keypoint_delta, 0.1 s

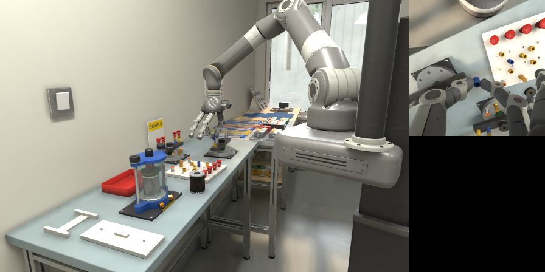R 38 260 1194, -2 100 -2, -75 -3 -66, 10, tips 0 -18 176, 30 112 167, 0 15 178, -30 111 167. Base. Camera 1257, -1 22 98, 100 3 0

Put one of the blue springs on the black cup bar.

R514490553493500494505501510t500503499i500500500m500496498r500500500
